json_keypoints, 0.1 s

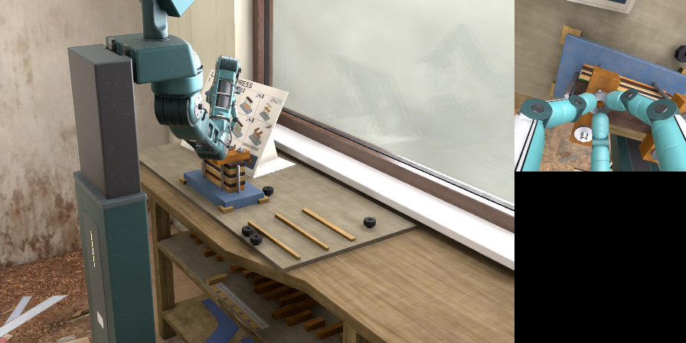R 410 395 208, 0 1 -100, -17 -98 -1, 14, tips 0 -13 151, 13 8 152, -14 8 152. Base. Camera -606 -1534 926, 48 80 -37, 86 -51 0
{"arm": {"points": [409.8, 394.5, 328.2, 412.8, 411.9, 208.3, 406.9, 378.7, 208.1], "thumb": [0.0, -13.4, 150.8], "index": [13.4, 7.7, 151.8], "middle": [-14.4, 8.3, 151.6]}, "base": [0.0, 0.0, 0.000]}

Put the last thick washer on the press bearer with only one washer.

{"arm": {"points": [410.2, 394.5, 322.8, 412.0, 405.1, 202.8, 408.5, 385.4, 202.7], "thumb": [0.0, -10.9, 149.6], "index": [7.3, 4.8, 148.5], "middle": [-8.4, 5.5, 148.4]}, "base": [-0.1, 0.0, 0.000]}
